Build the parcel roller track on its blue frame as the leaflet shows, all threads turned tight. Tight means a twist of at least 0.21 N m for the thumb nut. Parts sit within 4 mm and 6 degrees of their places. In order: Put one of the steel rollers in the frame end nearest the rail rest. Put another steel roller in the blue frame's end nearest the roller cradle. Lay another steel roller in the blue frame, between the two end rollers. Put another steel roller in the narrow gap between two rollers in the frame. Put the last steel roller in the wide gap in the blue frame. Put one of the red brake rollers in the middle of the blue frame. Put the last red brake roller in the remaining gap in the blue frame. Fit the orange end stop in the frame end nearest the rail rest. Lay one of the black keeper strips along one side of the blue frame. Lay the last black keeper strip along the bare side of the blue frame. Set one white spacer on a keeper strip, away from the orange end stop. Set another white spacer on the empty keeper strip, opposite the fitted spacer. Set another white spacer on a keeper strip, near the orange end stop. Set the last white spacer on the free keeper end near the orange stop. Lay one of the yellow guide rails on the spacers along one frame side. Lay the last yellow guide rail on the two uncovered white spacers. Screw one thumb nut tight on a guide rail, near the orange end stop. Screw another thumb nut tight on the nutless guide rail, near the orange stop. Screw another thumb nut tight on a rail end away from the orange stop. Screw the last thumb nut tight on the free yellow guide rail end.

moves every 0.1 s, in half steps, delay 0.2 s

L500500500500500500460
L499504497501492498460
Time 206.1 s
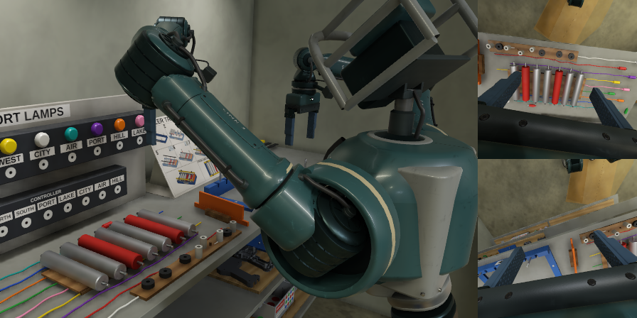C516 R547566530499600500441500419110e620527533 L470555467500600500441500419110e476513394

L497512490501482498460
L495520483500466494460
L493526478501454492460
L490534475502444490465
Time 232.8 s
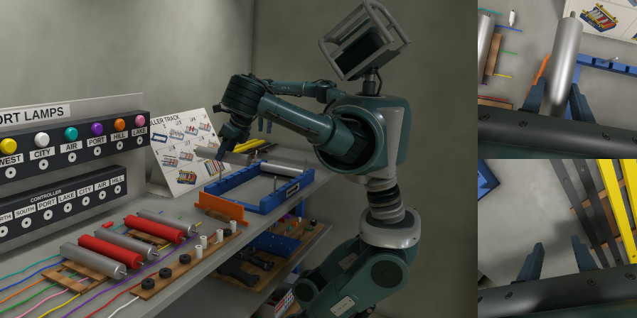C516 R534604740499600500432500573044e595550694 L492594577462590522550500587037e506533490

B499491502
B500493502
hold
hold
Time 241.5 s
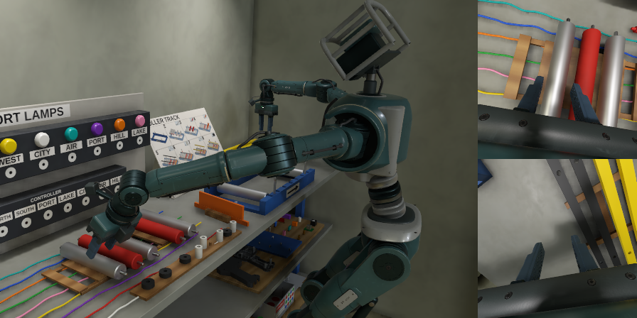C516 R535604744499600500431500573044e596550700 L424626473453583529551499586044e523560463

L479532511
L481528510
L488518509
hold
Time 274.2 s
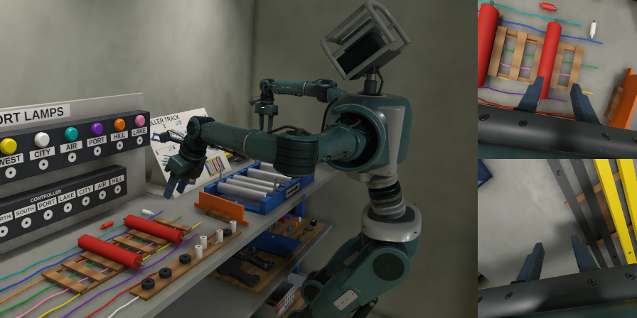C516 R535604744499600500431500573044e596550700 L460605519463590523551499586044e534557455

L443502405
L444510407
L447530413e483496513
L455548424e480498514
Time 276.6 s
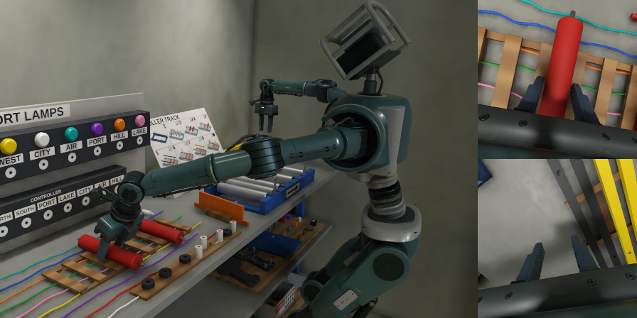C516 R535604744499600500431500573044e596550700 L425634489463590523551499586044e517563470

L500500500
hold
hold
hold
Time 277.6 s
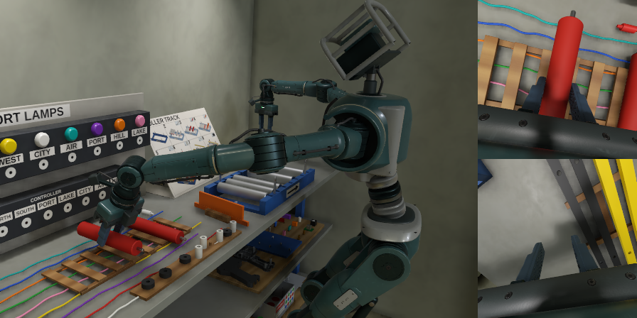C516 R535604744499600500431500573044e596550700 L425622489463590523551499586037e519559467

L554452575e528484474
L560478586e525492479
L565494591
L564496593
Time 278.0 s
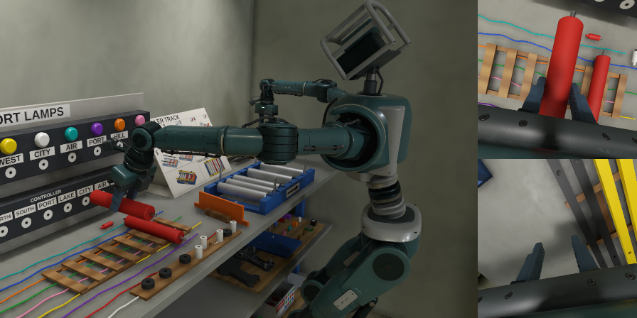C516 R535604744499600500431500573044e596549700 L433606499462590522551500586037e525553462

L564498593
L565500591
L567500592
L565498591e482484519
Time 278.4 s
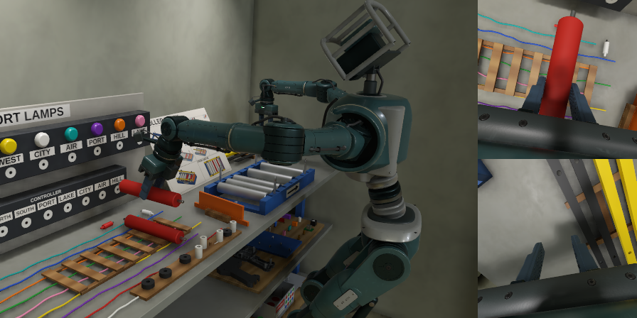C516 R535604744499600500431500573044e596550700 L447605519462590522551500586037e527552461

L564498593e478476526
L565498591e474476531
L567498592e469476540
L565498591
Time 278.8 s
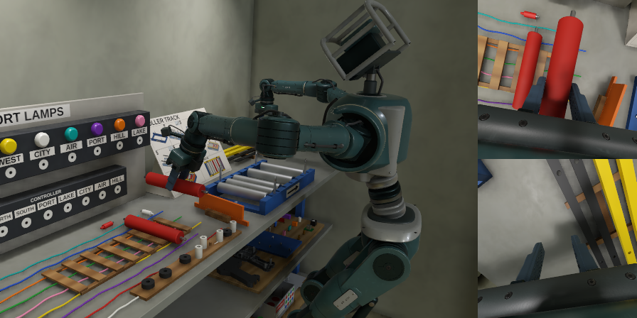C516 R535604744499600500431500573044e596550700 L461605539462590522551500586037e524549464

L565498591
L565500591
L567498592e461470579
L565498591500498500500e463468584
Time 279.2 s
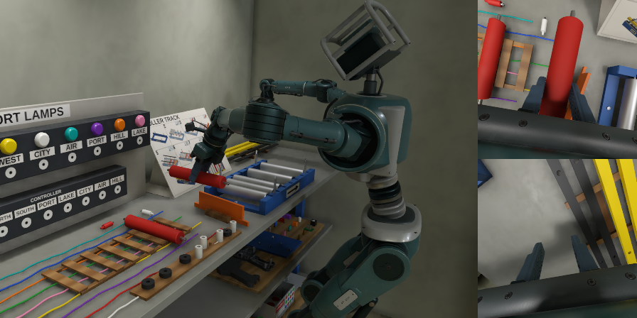C516 R535604744499600500431500573044e596550699 L475605558462590522551500586037e517544474

L565498591e467472592
L565498591e471476598
L567498592e478478603
L565498590e485482605
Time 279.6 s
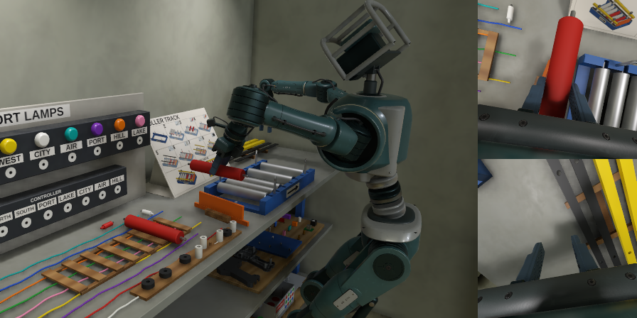C516 R535604744499600500431500573044e596550700 L489605578462590521550500587037e508538493

L565498591e493486608
L565498591e500490611
L567500592e507494609
L565498590e516496608
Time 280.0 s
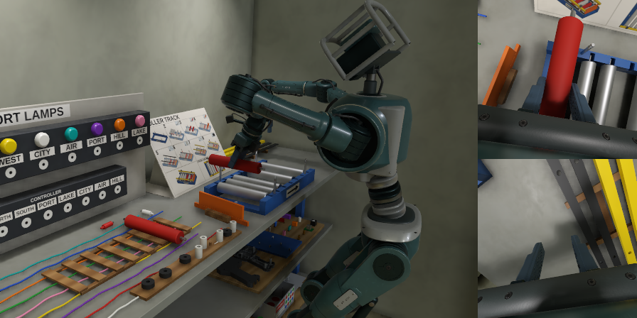C516 R535604744499600500431500573044e596550700 L504605597462590521550500587037e505534516

L565498590e523498606
L565500590e531502603
L562512586e535512598
L555528577e534522589
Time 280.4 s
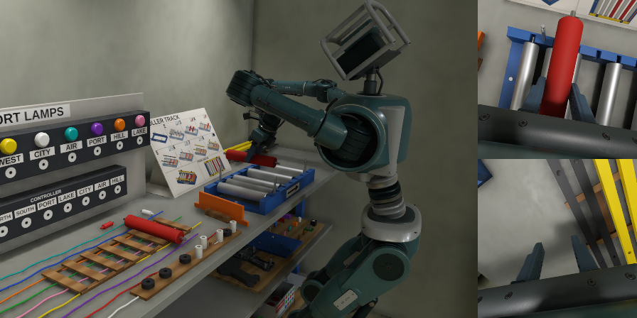C516 R535604744499600500431500573044e596550700 L518605617462590521550501587037e508533540

L538554554
L518576526
L505582508
L500570500
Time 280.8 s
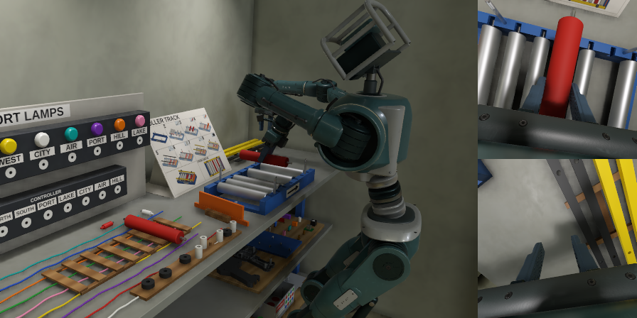C516 R535604744499600500431500573044e596549700 L529612633462590521550500587037e515538559

L501540498
hold
L500500500
hold
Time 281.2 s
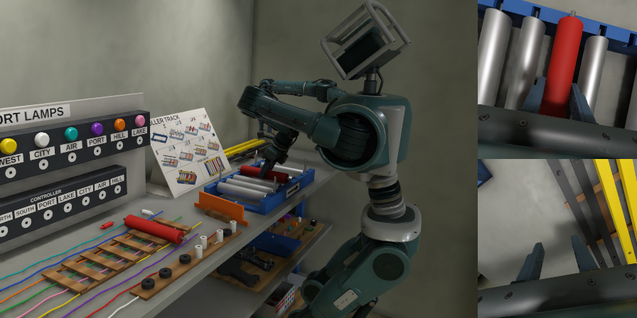C516 R535604744499600500431500573044e596550700 L530626634463590522550500587037e515546563

hold
hold
L500502500
L500506500
L501510498
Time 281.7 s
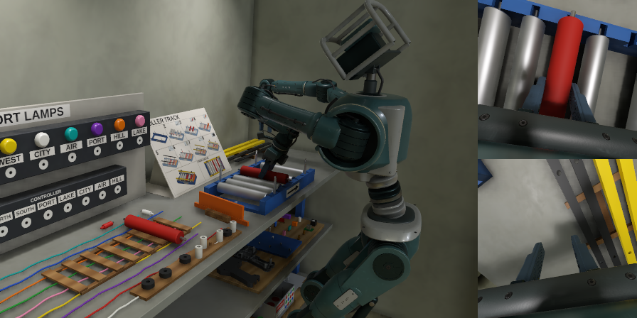C516 R535604744499600500431500573044e596550700 L530626634463590522550500587037e515546563

L501510498
L500510500
L500510500
L502510501
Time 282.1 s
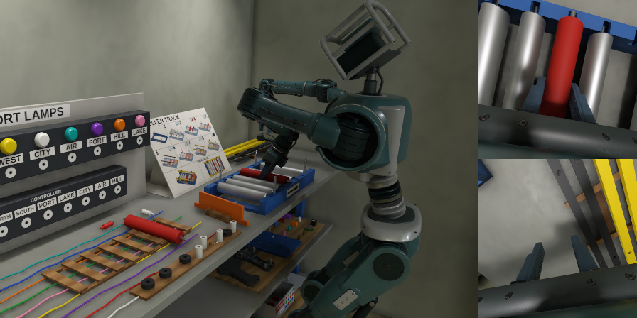C516 R535604744499600500431500573044e596550700 L530629634463590522550500587037e515547564

L502508501
L500508500
L500510500
hold
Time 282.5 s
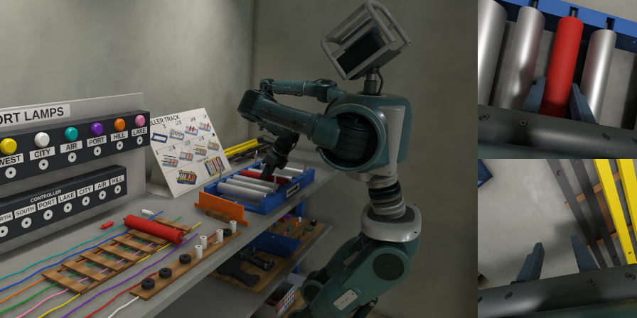C516 R535604744499600500431500573044e596550700 L530631634463590522550500587037e515549564

L500498500
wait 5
L500498500500500500510
L500500500500500500507
hold
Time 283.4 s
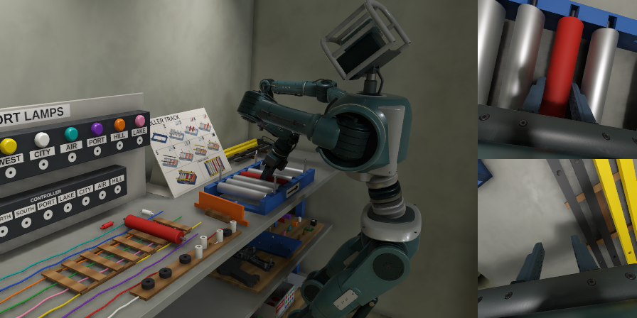C516 R535604744499600500431500573044e596550700 L530632634463590522550500587037e515550564

hold
hold
L501480498
L501450498
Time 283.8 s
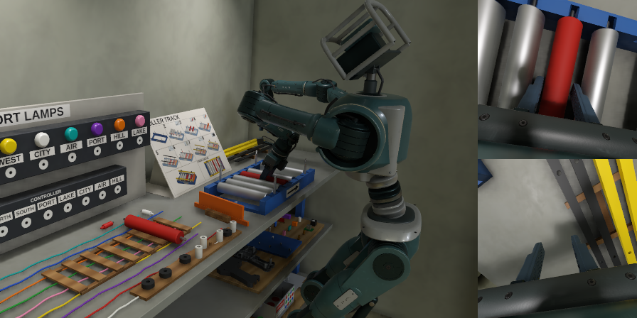C516 R535604744499600500431500573044e596549700 L530632634463590522550500587044e515550564

L498420499
L498402499
L488404481
L472422454
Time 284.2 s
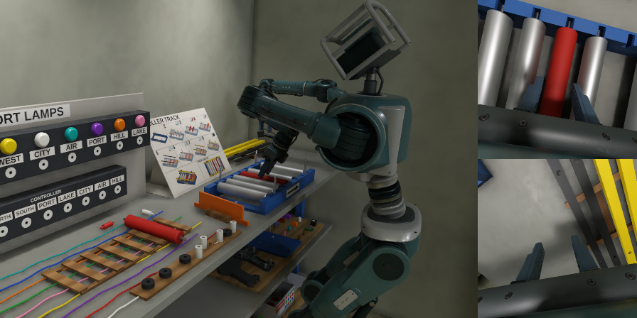C516 R535604744499600500431500573044e596550700 L530622634463590522550500587044e515544562

L455450431
L447478417e468478407
L443498409e471488402
L444502407e476494396
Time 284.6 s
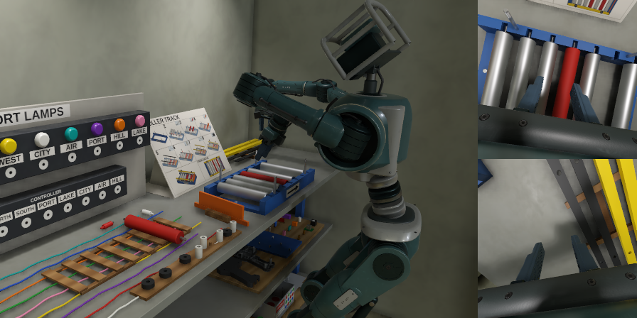C516 R535604744499600500431500573044e596550700 L524605625462590522550500587044e511535549

L444502407
L442500407
L442502407
L444502407e504508389
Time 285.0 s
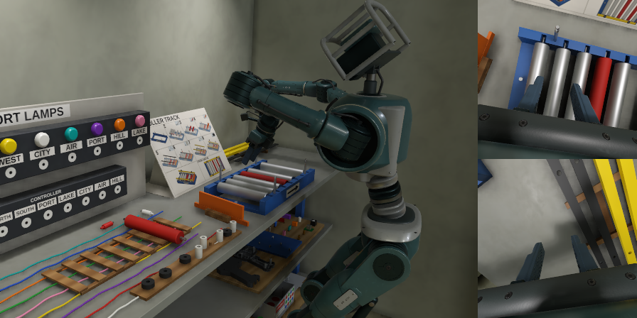C516 R535604744499600500431500573044e596550700 L513605605463590522550500586044e505534527

L442502407e514510390
L442500407e522516387
L444500407e529522391
L444500407e536522400
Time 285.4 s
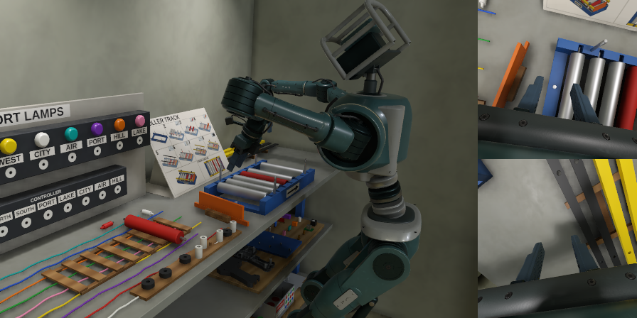C516 R535604744499600500431500573044e596549700 L500605585462590522550500587044e506536502

L444502407
L442502409
L442500407499502502500
L444500407
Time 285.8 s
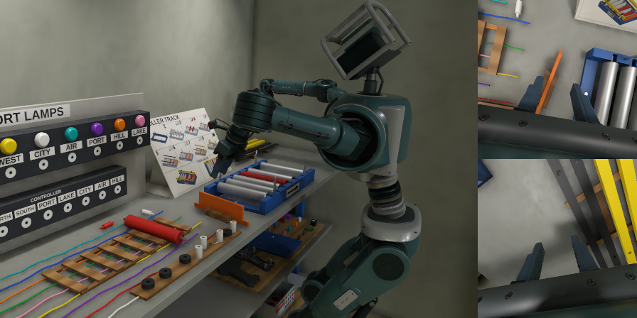C516 R535604744499600500431500573044e596550700 L488605566463590522550500586044e513541480

L444500407500500500500
L444502407e545526452
L444502407e543524458
L444504407e538522467
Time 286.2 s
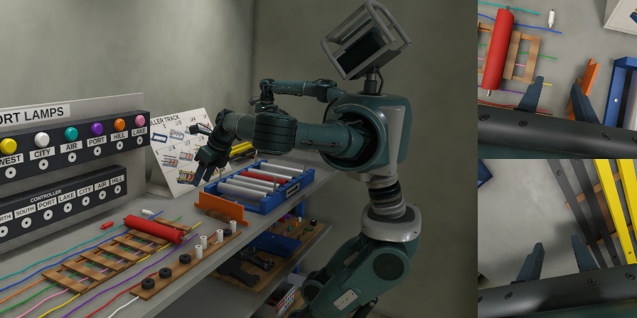C516 R535604744499600500431500573044e596550700 L476605546462590523551500586044e524549464

L447518413
L449538418
L460552434
L473554456
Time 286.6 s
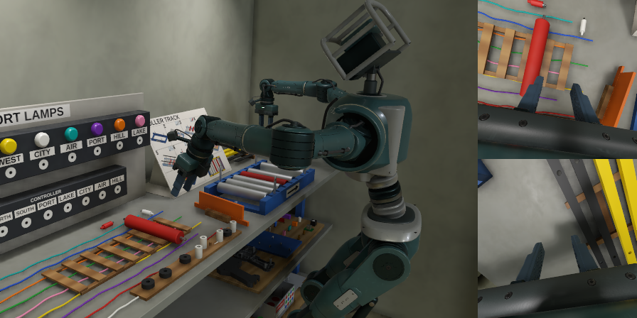C516 R535604744499600500431500573044e596550700 L464607527462590523551499586044e532554456

L487540478
hold
hold
hold
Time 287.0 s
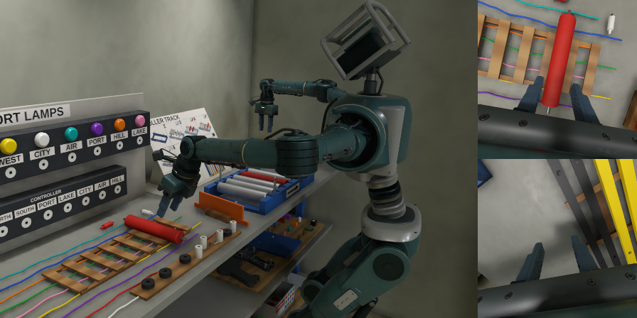C516 R535604744499600500431500573044e596550700 L457617516462590523551499586044e534557455

L497504501
L487520508
L475538516
L469544521
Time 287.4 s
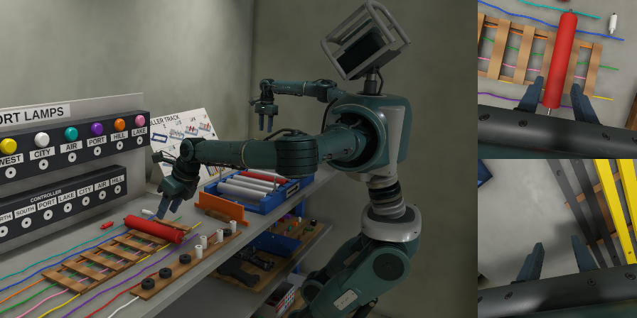C516 R535604744499600500431500573044e596550700 L457618516462590523551500586044e534557455

L472544520
L475538516
L478534513
L479530511
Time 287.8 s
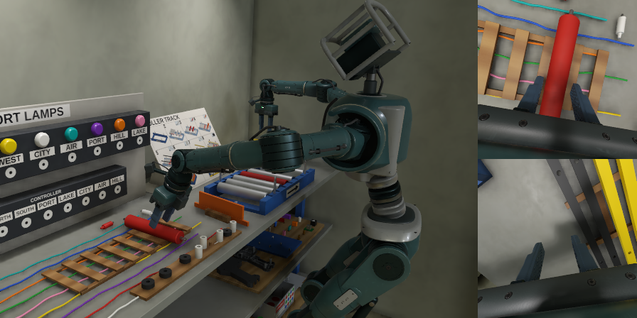C516 R535604744499600500431500573044e596550700 L451628521462590523551500586044e527557460

L481528510
L487518508
hold
hold
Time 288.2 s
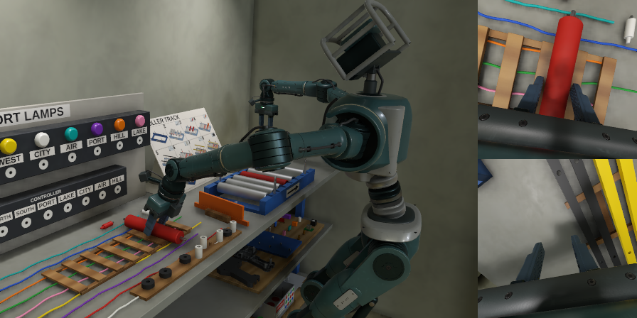C516 R535604744499600500431500573044e596550700 L446634523463590523551499586044e522558465

L501500498500500500480
hold
hold
hold
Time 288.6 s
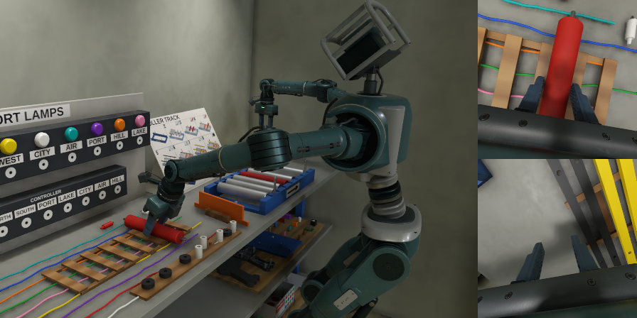C516 R535604744499600500431500573044e596550700 L446634523462590523551499586039e521558466

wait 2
L500468500
L500432500
L502402507
L508396513
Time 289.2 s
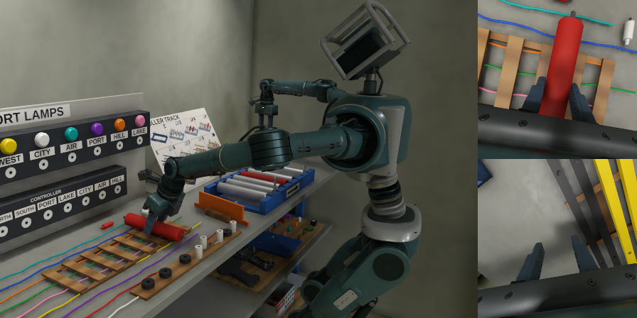C516 R535604744499600500431500573044e596550700 L446630523463590523551499586037e521557466

L520400528500502500500
L534414548500506500500
L547440570500508500500
L557462582500508500500e488476517
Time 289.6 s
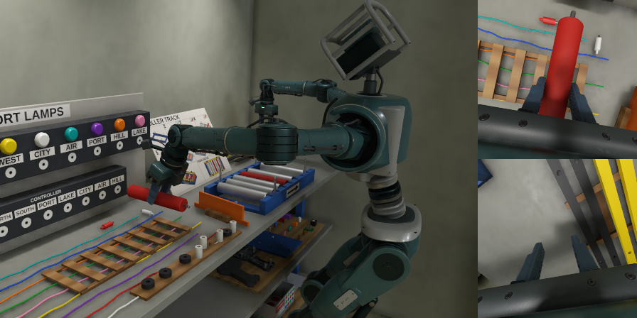C516 R535604744499600500431500573044e596550700 L449609527463590523552500586037e524553463

L562478588500508500500e484476522
L564486589500508500500e480476527
L564490589500508500500
L564488589502508501500
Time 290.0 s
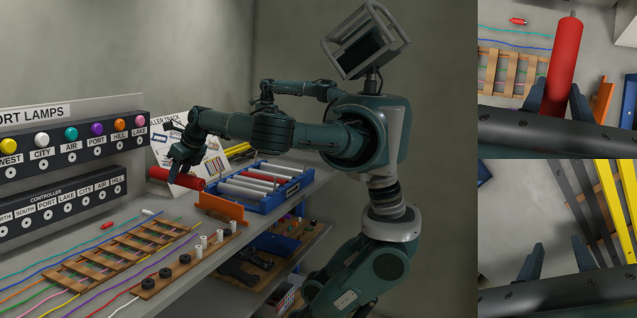C516 R535604744499600500431500573044e596550700 L461602544464590525557500582037e522549466

L564488589502508501500
L563486591500510500500e469470557
L563486591500510500500e469470563
L564486589500508500500e471470568
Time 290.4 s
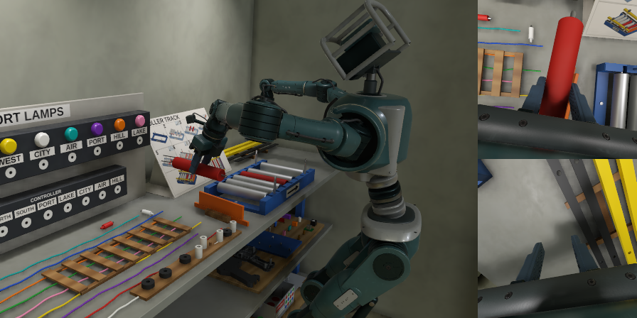C516 R535604744499600500431500573044e596550700 L475600563465590527561500579037e516544475

L564488589501508498500e473470575
L564488589501508498500e477470581
L564486589502510501500e481476582
L564486589502510501500e486476586
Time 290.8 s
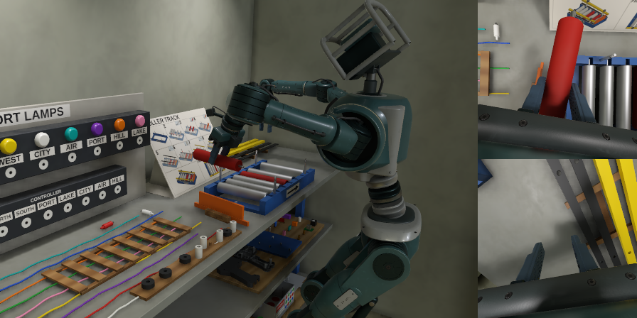C516 R535604744499600500431500573044e596549700 L489598583467590529566500575037e509537490

L564486589500508500500e490476592
L562488586500508500500e496480592
L556490575500508500500e501484579
L541490557502506501500e505488562
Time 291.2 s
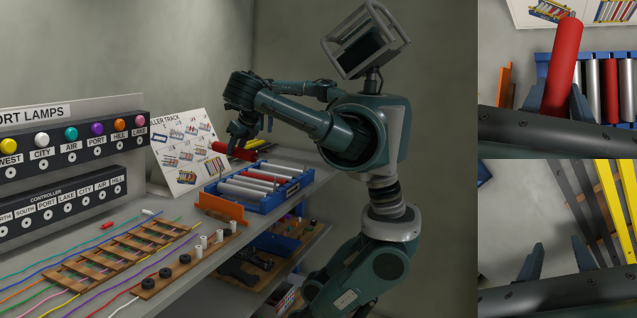C516 R535604744499600500431500573044e596549700 L503595602469590530571500571037e506532509

L523492532
L509498510
hold
hold
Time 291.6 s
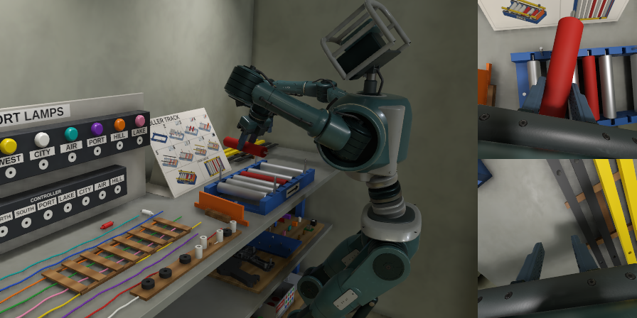C516 R535604744499600500431500573044e596549700 L510594612470590532573500568037e507529523

hold
B499497502
B497493505
B495488509
B493483512
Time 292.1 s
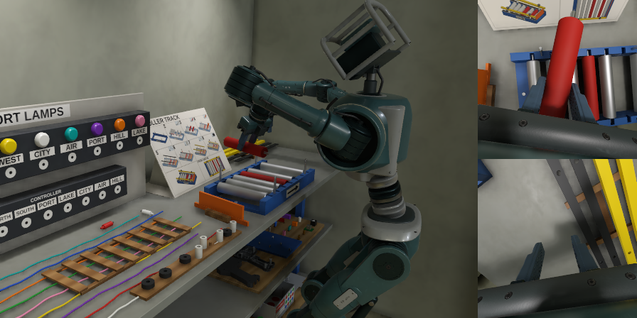C516 R535604744499600500431500573044e596549700 L510594612470590532573500568037e507529523

B492478516
B490474519
B489470521
B488467523
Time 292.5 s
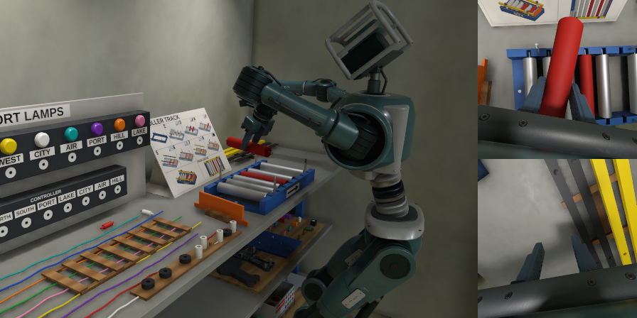C516 R534604747499600500429500570044e596549705 L514594614469590531571500571037e514529525

B487465525
B487464527
B486463527
B486462528
